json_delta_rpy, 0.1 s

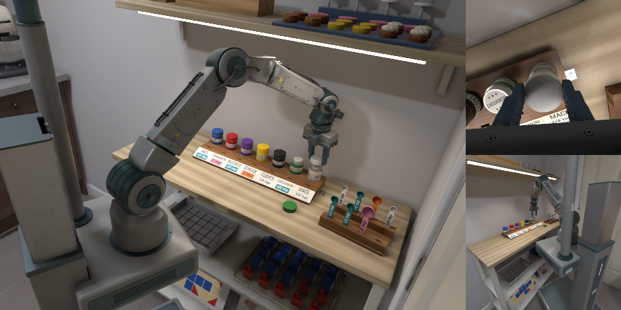R 697 -20 956, 14 1 -99, 14 -99 1, 45. Base. Camera -134 -684 1544, 50 71 -50, 84 -55 6

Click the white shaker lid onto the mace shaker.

{"arm": {"position": {"x": 0.1, "y": 0.0, "z": -4.6}, "grip": 0.32}}
